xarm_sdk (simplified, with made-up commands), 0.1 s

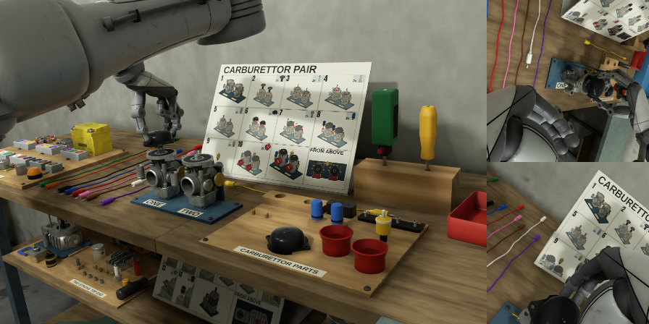R 623 130 978, 0 0 -100, 100 -2 0, 52, tips 13 15 134, 26 84 136, 6 83 135, -11 46 60. L 576 360 1089, -58 -80 18, -27 39 88, 22, tips 15 -31 134, 25 -69 136, 6 -70 135, -11 -70 131. Base. Camera -33 -636 1204, 74 60 -30, 61 -79 -8
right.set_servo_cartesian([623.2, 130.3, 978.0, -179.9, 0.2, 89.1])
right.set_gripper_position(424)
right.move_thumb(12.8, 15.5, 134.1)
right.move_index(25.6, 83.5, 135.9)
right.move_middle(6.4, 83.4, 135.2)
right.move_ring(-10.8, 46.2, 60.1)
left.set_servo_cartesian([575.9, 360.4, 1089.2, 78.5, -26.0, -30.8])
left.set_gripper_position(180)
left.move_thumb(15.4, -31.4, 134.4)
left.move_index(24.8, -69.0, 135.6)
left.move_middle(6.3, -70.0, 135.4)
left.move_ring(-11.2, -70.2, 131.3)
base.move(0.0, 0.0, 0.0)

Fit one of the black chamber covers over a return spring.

right.set_servo_cartesian([622.6, 130.8, 975.0, -180.1, -0.4, 89.1])
right.set_gripper_position(306)
right.move_thumb(12.9, 27.8, 133.0)
right.move_index(24.8, 77.1, 135.2)
right.move_middle(6.4, 78.0, 134.1)
right.move_ring(-10.8, 45.4, 60.7)
left.set_servo_cartesian([575.9, 360.9, 1089.0, 78.5, -26.0, -30.7])
left.set_gripper_position(181)
left.move_thumb(15.5, -31.8, 135.2)
left.move_index(24.8, -69.2, 135.6)
left.move_ring(-11.2, -70.5, 131.3)
base.move(0.0, 0.2, 0.0)
